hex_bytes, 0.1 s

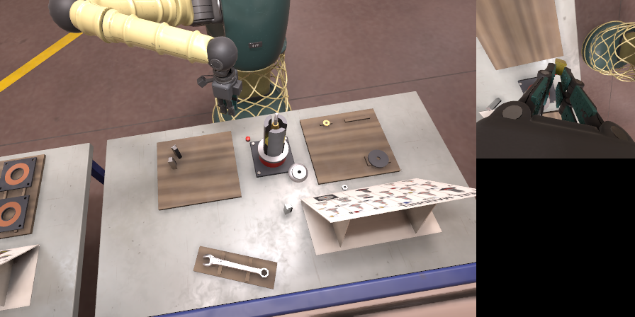R -80 790 596, -1 100 -1, 35 1 94, 13. Base. Camera 993, -5 89 45, 100 6 0

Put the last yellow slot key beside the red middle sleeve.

7947E779A7FF8015CCED5800800800
